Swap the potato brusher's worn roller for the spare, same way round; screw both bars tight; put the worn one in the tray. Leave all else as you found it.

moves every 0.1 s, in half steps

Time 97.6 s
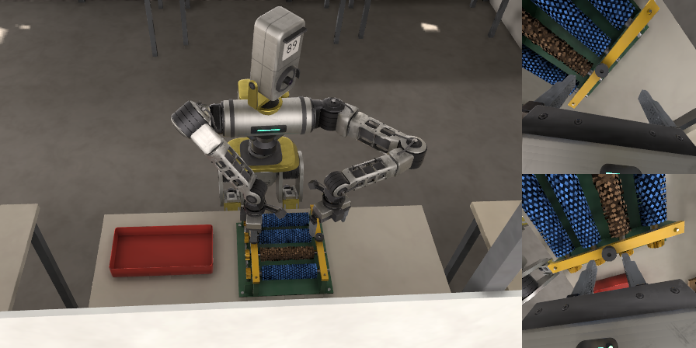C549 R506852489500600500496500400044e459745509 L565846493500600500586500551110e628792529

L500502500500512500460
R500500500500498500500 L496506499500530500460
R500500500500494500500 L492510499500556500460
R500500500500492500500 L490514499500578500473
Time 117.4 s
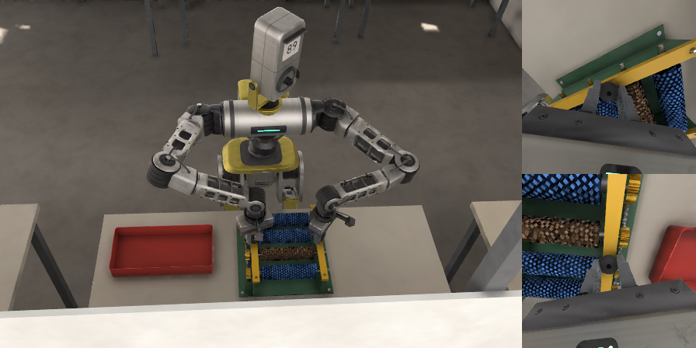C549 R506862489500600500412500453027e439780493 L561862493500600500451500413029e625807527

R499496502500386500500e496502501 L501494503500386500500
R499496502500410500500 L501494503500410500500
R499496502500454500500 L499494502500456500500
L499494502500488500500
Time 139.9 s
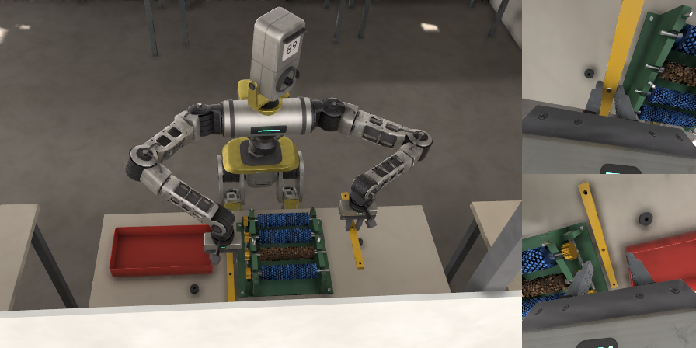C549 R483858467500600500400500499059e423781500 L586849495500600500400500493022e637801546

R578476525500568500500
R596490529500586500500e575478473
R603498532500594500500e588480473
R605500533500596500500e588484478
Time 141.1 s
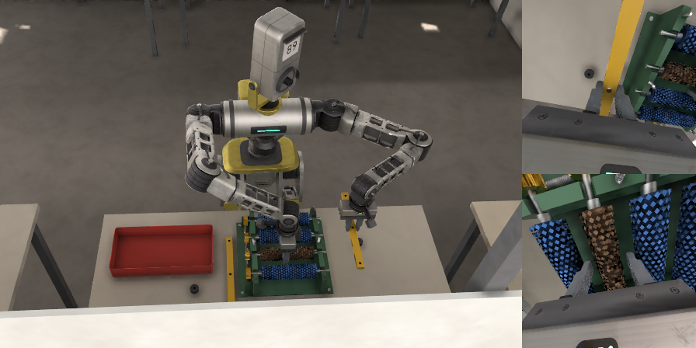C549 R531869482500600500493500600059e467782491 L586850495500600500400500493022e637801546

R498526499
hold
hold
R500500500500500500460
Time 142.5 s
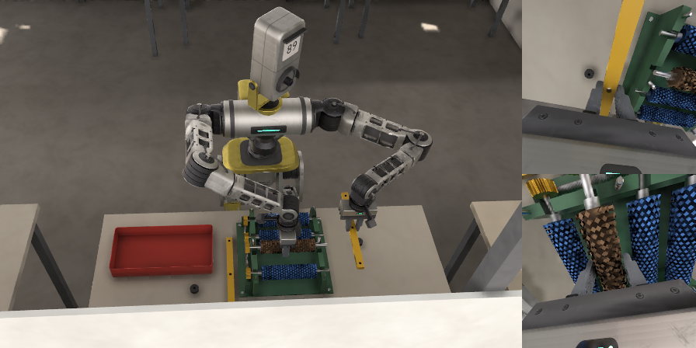C549 R531859482500600500493500600046e465775492 L587849495500600500400500493022e637800546

R458438504
R428458505
R406478507
R398492507
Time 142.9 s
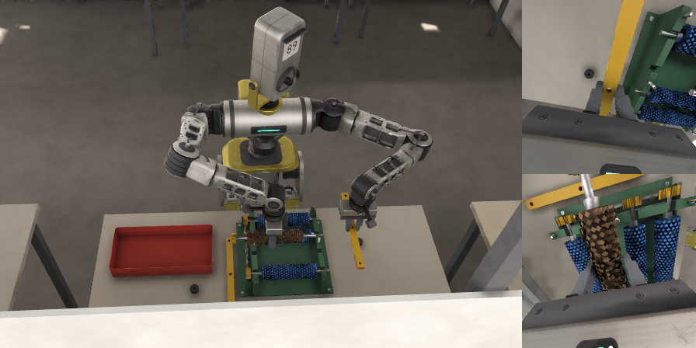C549 R517850483501600500493500600046e450769495 L587850495500600500400500493022e637801546

R396498508
R396500508e408492532
R396498508
R397498509
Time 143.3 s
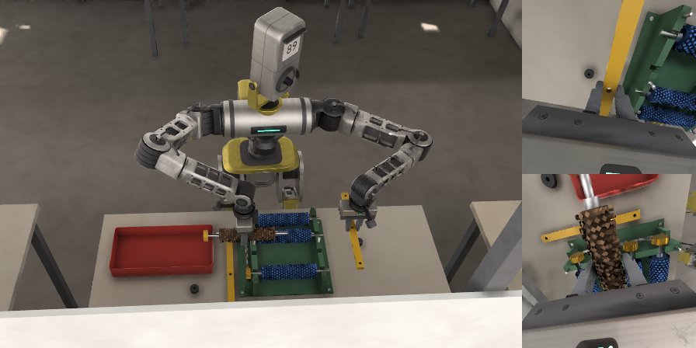C549 R495850485501600500493500600046e429768501 L587850495500600500400500493022e637801546

R396498508
R396498506
R396500508
R396500508e412544571
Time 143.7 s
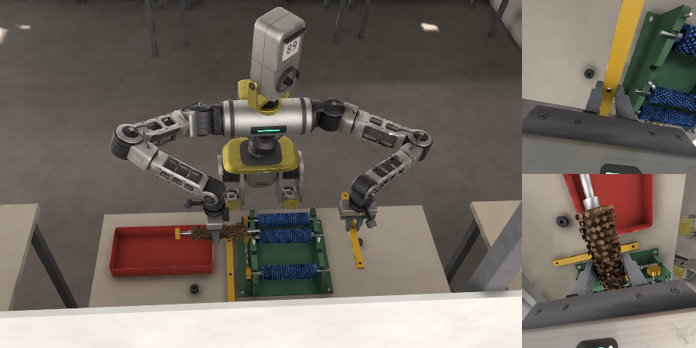C549 R472850487501600500493500600046e409772514 L587850495500600500400500493022e637801546

R396498508e419558575
R396498506e430558579
R396498506
R396498506
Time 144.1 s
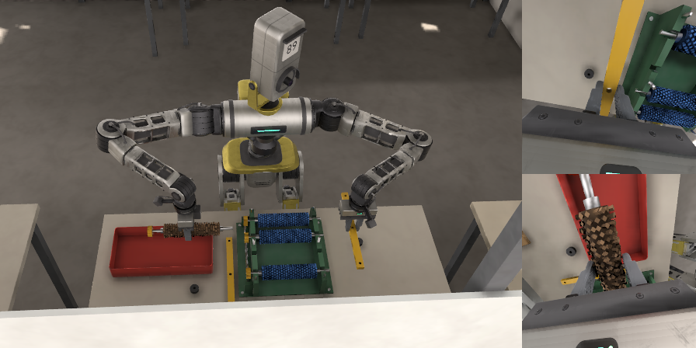C549 R450850488501600500493500600046e392784531 L586850495500600500400500493022e637801546

R398508507
R401522505
R420546506
R446568502
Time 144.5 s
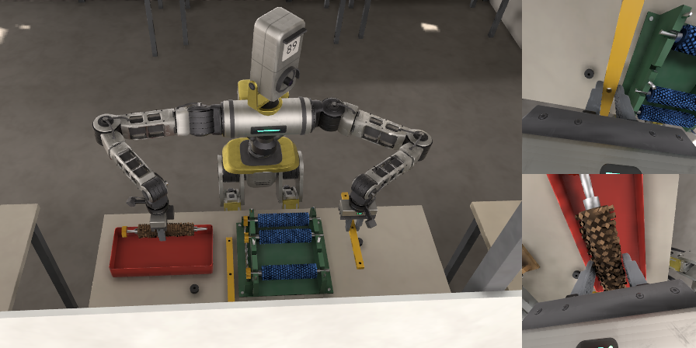C549 R430855490501600500493500600046e386794547 L586850495500600500400500493022e637801546

R472564501
R487544500
R497522501
R500508500
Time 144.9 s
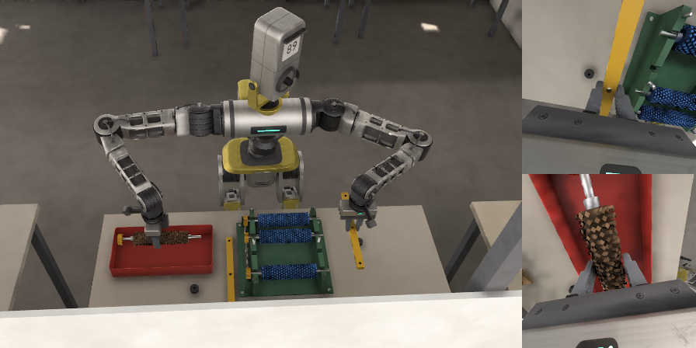C549 R426866490500600500493500600046e386796548 L586850495500600500400500493022e637801546

hold
hold
R502508501
R502522501
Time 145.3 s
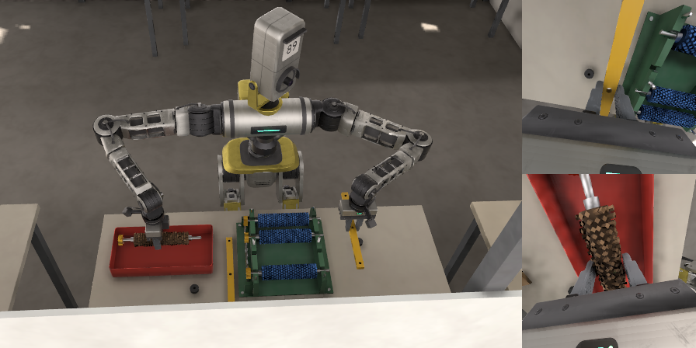C549 R426867490500600500493500600046e386796548 L586850495500600500400500493022e637801546

R500544500
R500560500
R499562502e505508480
R499554502e504510482 Le499504502
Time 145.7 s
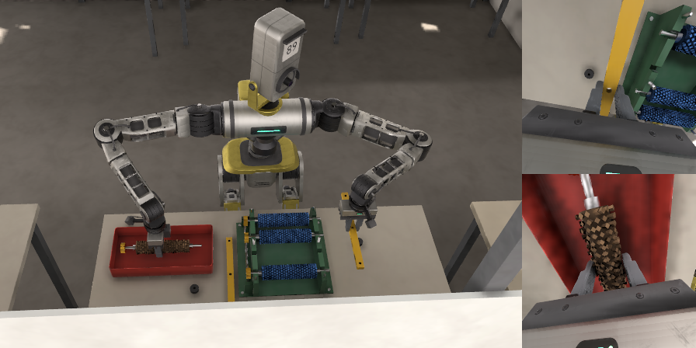C549 R426880490500600500493500600046e387796544 L587850495500600500400500493022e637801546

R500536500e507506487
R500522500e505502491
R500510500e503502497
Re502502501
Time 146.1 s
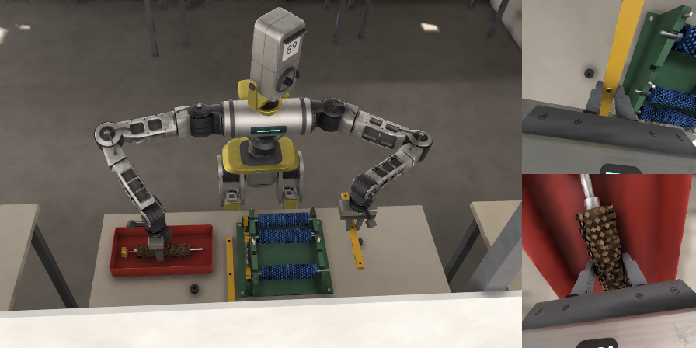C549 R426885490500600500493500600046e387797542 L587850495500600500400500493022e637801546

hold
hold
R500500500500500500520
hold
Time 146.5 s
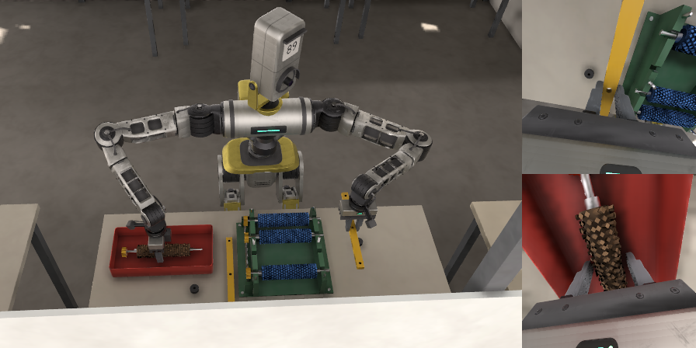C549 R426885490500600500493500600058e387797542 L587850495500600500400500493022e637801546

hold
hold
R500498500
R500486500
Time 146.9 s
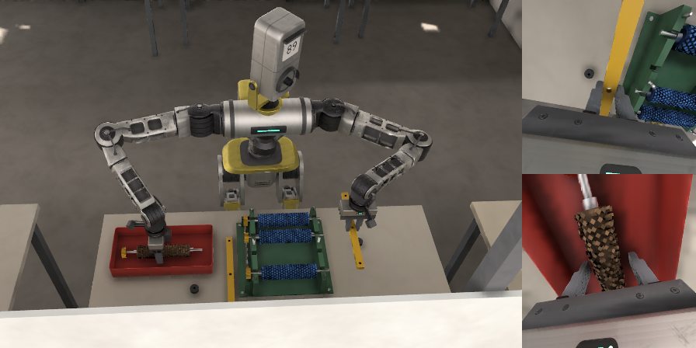C549 R426884490500600500493500600066e387797542 L586850495500600500400500493022e637801546

R500468500
R501440498
R500418489498500499500
R496414463494498500500
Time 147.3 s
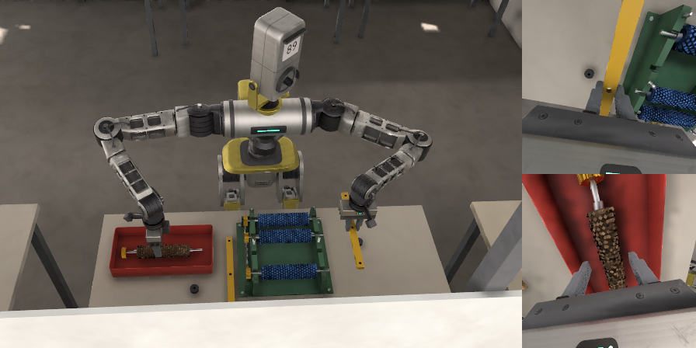C549 R426870488501600498493502600066e386796546 L587850495500600500400500493022e637801546

R495428435489498500500
R494456407484498498500
R493480394482498498500
R492494389480498497500
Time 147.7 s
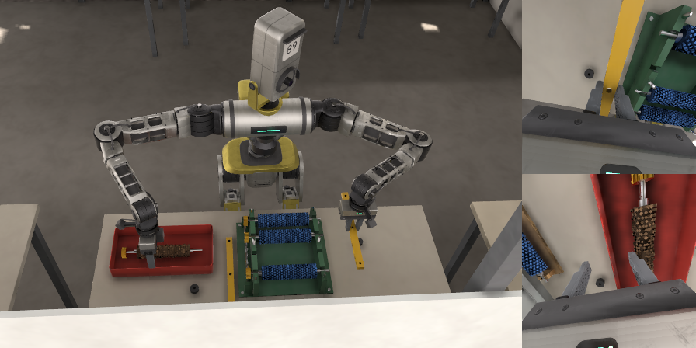C549 R424862468502599487492513599066e388794539 L586850495500600500400500493022e637801546

R493498387480498497500
R491500387479496499500
R492500385477496498500e531494441
R492500385477498498500e536492440
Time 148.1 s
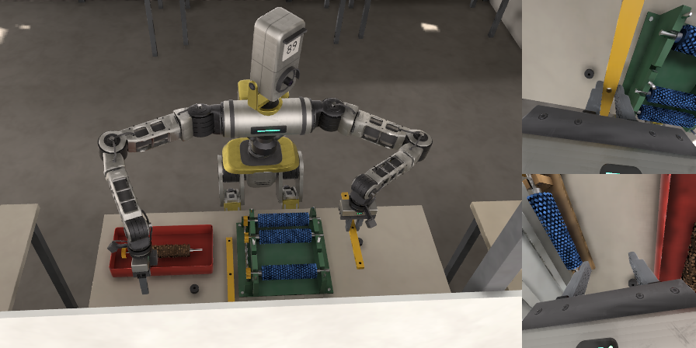C549 R423861444504596472490528595066e394792526 L586849495500600500400500493022e637801546

R491500387477498498500
R492500391479498499500
R492502402481498500500
R495510430485498499500
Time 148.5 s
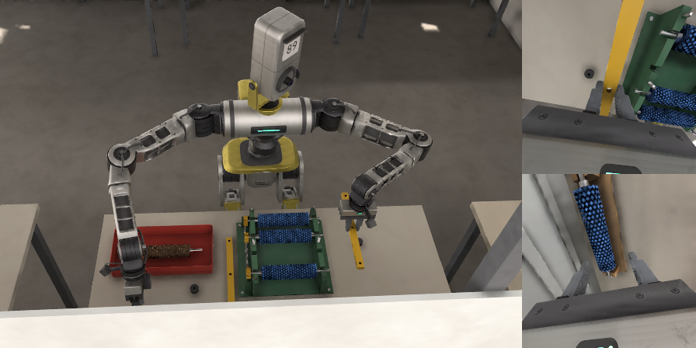C549 R421861422505591459489541590066e403794514 L587850495500600500400500493022e637801546

R496518463492500499500
R495514485496500501500
hold
R500502500
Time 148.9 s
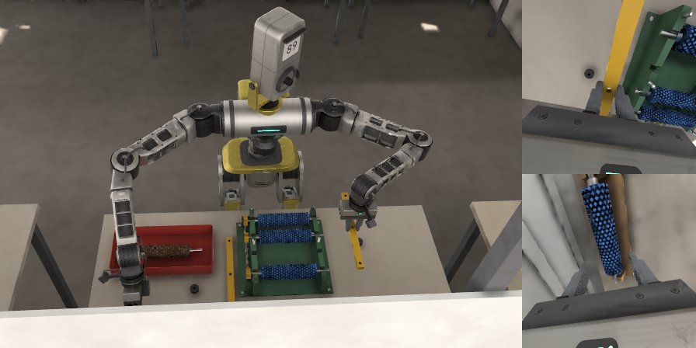C549 R421864419506590457488543589066e406796511 L587850495500600500400500493022e637801546

R500502500
R500502500500500500494
R499508496
R500520489
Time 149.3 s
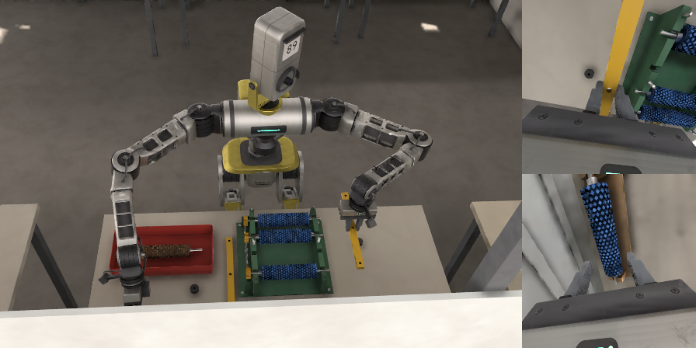C549 R421865418506590457488543589060e406796511 L587850495500600500400500493022e637801546

R498540480
R499554472500502500500
R500558470
R500550475
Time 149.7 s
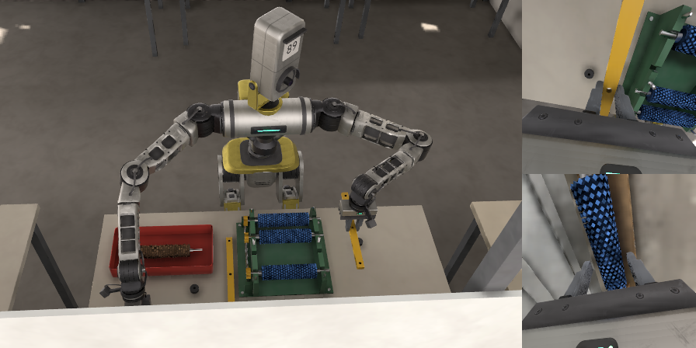C549 R421876412505590457489543590060e413803505 L587850495500600500400500493022e637801546

R500538481
R502526488
R502512494
hold
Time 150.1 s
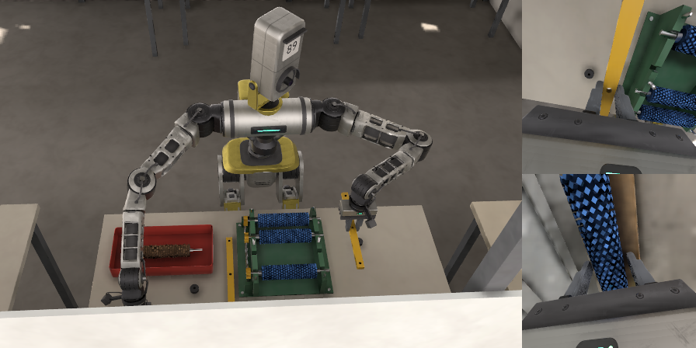C549 R421881410505590457489543589060e418807502 L587850495500600500400500493022e637801546

hold
R500500500500500500460
R500500500500500500460
R500500500500500500460
R500500500500500500490
R500498500500500500490
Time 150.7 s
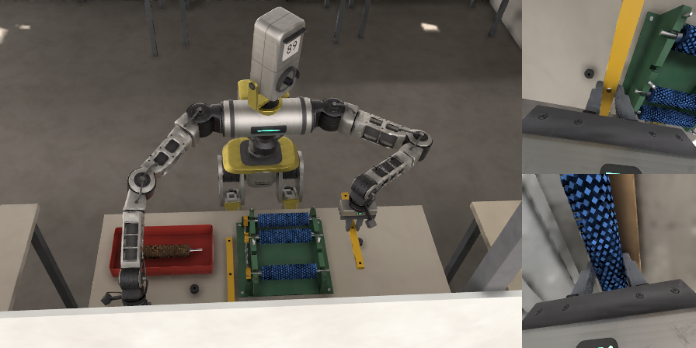C549 R421881410505590457489543589045e418807502 L587850495500600500400500493022e637801546

R500486500500500500490
R500468500
R500436500
R505412504
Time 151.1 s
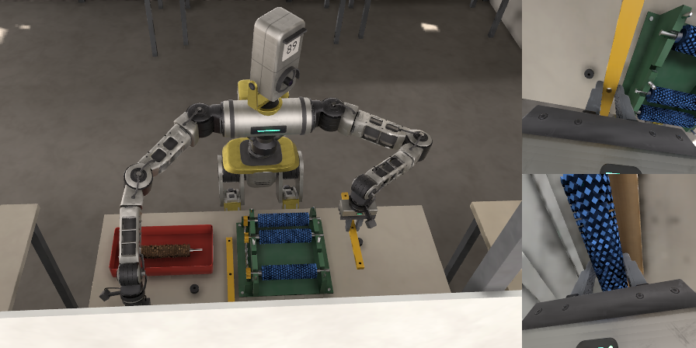C549 R421874410505590457489543590045e416804503 L586850495500600500400500493022e637801546

R515400512502500501500
R531402519
R551414530506500500500e484442516
R568434543508500501500e490448511
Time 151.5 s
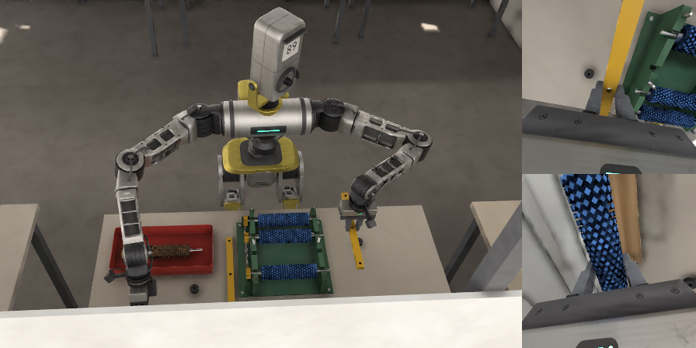C549 R429853415505591460489540591045e411792507 L586850495500600500400500493022e637801546

R582458550510500501500e494462511
R591476555510500501500
R594492558510500501500
R597496557510502501500
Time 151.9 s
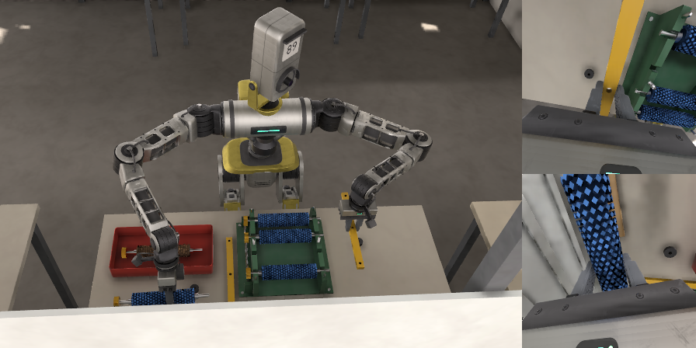C549 R448848427504594466490534594045e410785508 L586850495500600500400500493022e637801546

R595498556511502500500
R594500558511500500500
R594500558510500501500
R594498558510500501500
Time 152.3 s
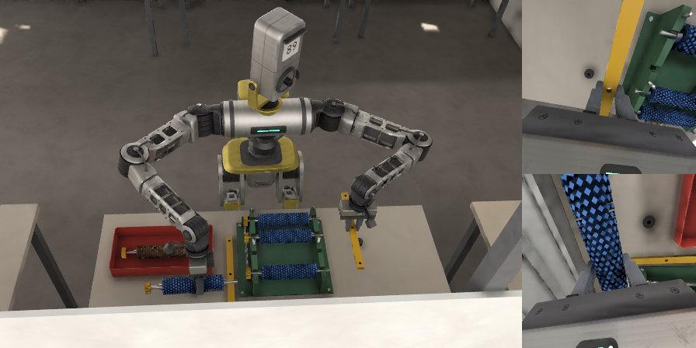C549 R469849440503596474490527596045e415783504 L586850495500600500400500493022e637801546

R594498558510500501500e543484475
R592500558510502501500e547484474
R592500558510502501500e552488474
R592500558511500500500e558488474
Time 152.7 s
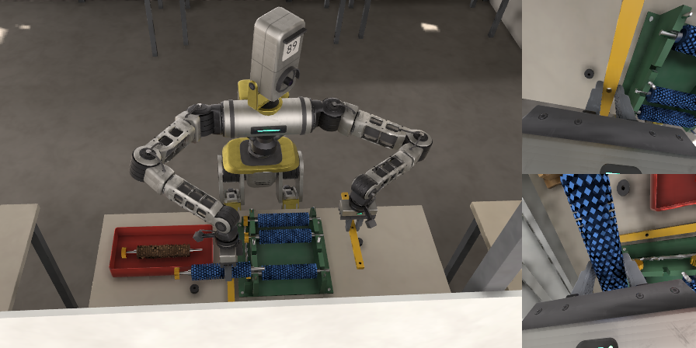C549 R489849452502598481491519598045e425780499 L586850495500600500400500493022e637801546

R594498558511500500500
R592496558510502501500
R594498558510500501500
R592500558510500501500
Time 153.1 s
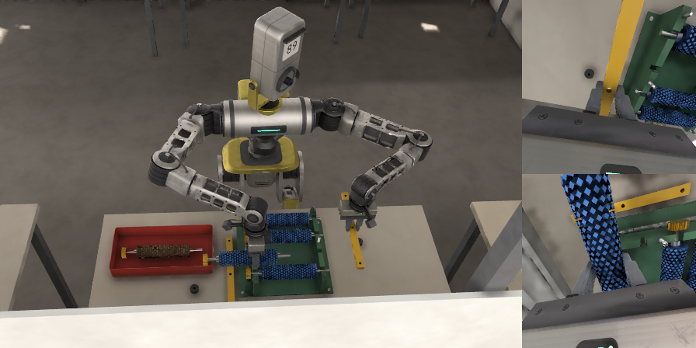C549 R509849464501599489492511599045e439778494 L587850495500600500400500493022e637801546

R593498556510502501500
R594498558510502501500
R594500558510500501500
R588506556508500501500e581504499
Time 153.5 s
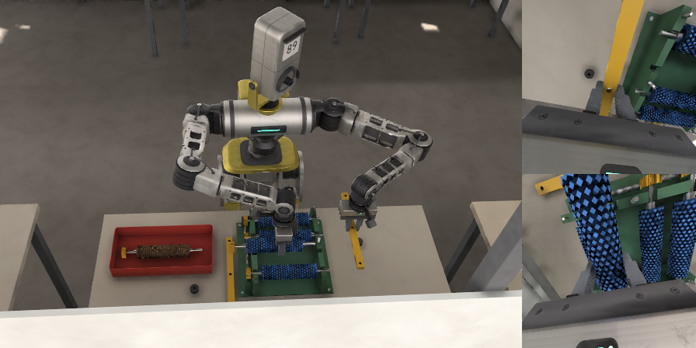C549 R529849477500600497493503600045e457779491 L587850495500600500400500493022e637801546

R573528545508500501500e574514500
R554550534506500500500
R529552519
R509538505
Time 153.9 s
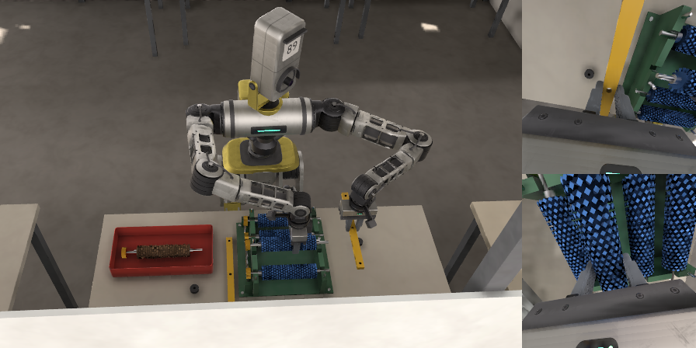C549 R539859483500600500493500600045e470784491 L587850495500600500400500493022e637801546

R498518499
R498504499
hold
hold
R499512502
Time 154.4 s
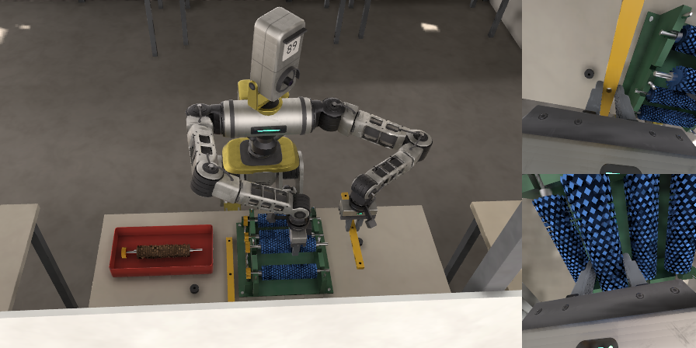C549 R539860483500600500493500600045e470786491 L587850495500600500400500493022e637801546

R499526502
R498534499
R499532497
R499530502
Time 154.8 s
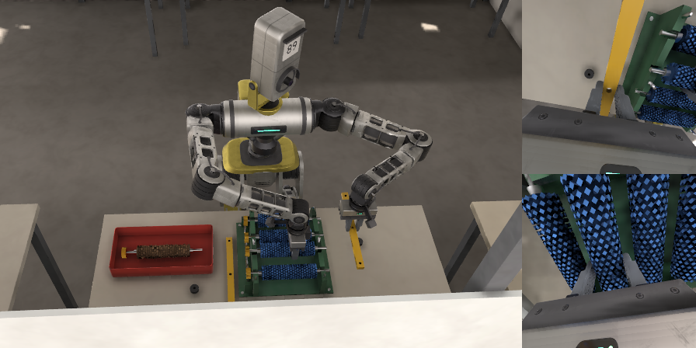C549 R539867483500600500493500600045e471789490 L587850495500600500400500493022e637801546

R499526502
R500522500
R500518500
R500510500
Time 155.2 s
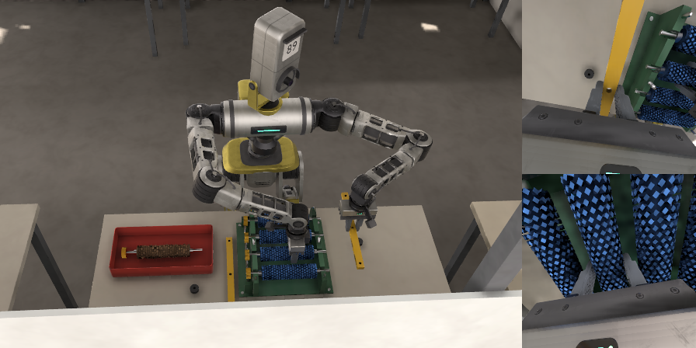C549 R539872483500600500493500600045e471792490 L587850495500600500400500493022e637801546

hold
R499502502
hold
R499504502501500498512
hold
